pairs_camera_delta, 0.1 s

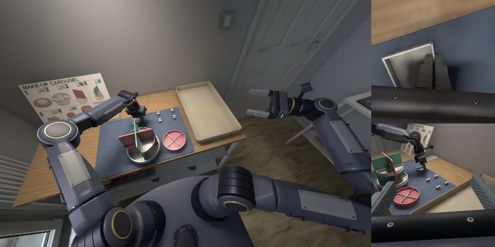R 278 -94 521, -93 -20 32, 34 -79 50, 110. L -301 -41 847, 2 41 91, 100 7 -5, 2. Base. Camera 688, 0 -59 -81

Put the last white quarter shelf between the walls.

R: position x=+0 y=+0 z=+0 rotation rx=+0.1 ry=+0.0 rz=+0.0 | L: position x=+0 y=-1 z=-3 rotation rx=+0.2 ry=+0.1 rz=+0.2 grip=-1 | base forward=+0 left=+0 turn_left=+0.0
